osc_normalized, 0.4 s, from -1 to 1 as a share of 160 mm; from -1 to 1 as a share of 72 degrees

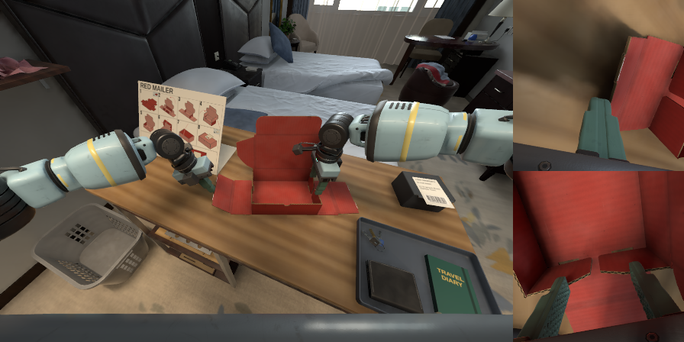R 552 -201 79, 1 -1 -100, 100 1 1, 64. L 545 158 57, 0 -38 -93, 1 -93 38, 0. Base. Head 0 47. Camera 184 1 529, 68 0 -73, 0 -100 0

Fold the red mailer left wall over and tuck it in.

[0.000, 0.000, 0.000, 0.000, 0.000, 0.000, -0.19, 0.000, -0.194, 0.099, -0.131, 0.001, 0.003, 0.99, 0.000, 0.000, 0.000, 0.000, 0.000]
